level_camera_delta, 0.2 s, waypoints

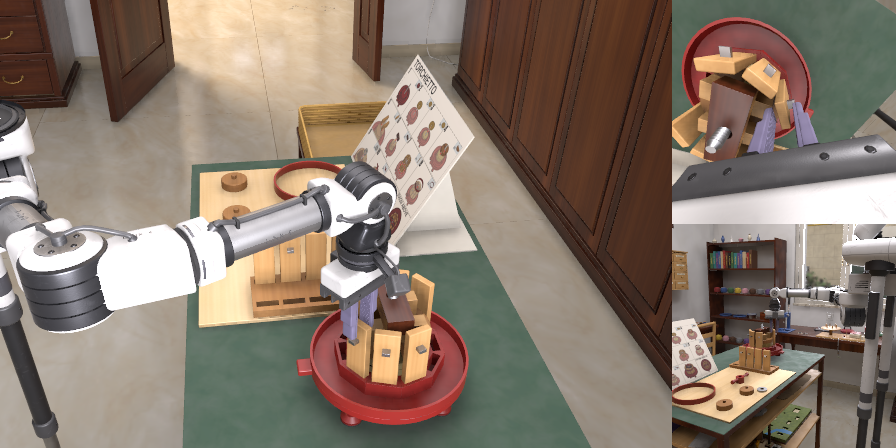R 45 691 764, 0 100 1, -71 1 -70, 24. Base. Camera 858, 1 56 83, 100 -2 0

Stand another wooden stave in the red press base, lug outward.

R497477506499498499500
